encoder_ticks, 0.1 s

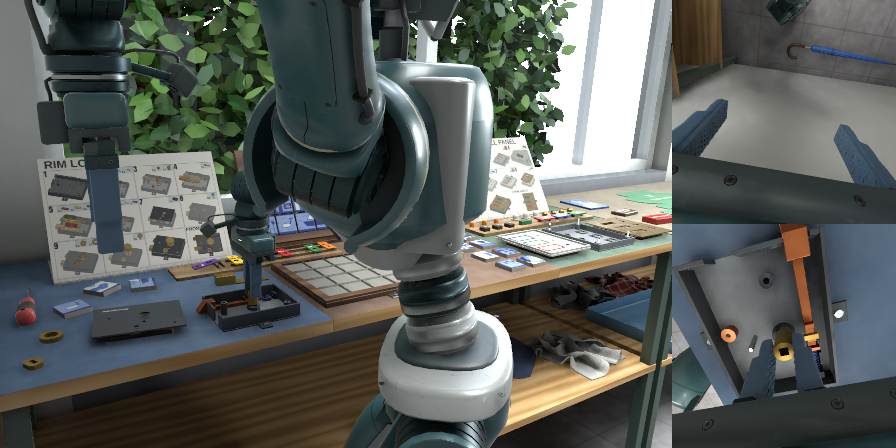R joints 76 63 -102 127 -110 75 23, 332 -238 45, 0 0 -100, 71 -71 0, 19. L joints 18 128 4 137 133 -79 78, 252 299 319, -1 -1 -100, -64 76 0, 110. Torso joints 405. Base. Camera -84 737 452, 24 -94 -25, -97 -25 2
2916,2761,886,3491,792,2901,2306,19,2250,3507,2094,3606,3562,1144,2934,110,405,0,0,2048

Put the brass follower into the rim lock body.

2906,2758,883,3485,781,2894,2309,0,2250,3507,2094,3606,3562,1144,2934,110,405,0,0,2048
